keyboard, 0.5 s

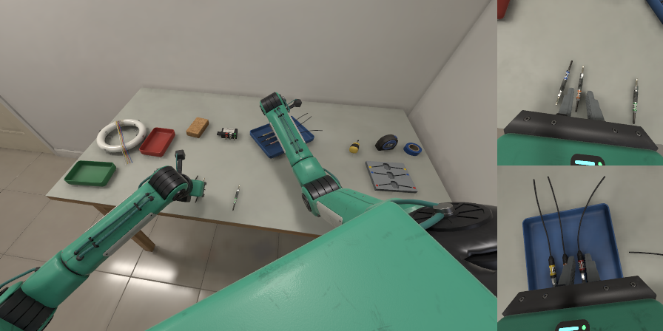R 170 635 704, 40 89 22, 49 -1 -87, 20. L -182 620 406, 9 86 50, 99 -1 -17, 24. Camera 1463, 0 77 64, 100 0 0

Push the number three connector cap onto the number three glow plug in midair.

R> d8 r67 s34 q9 z9 L> a1 f24 w3
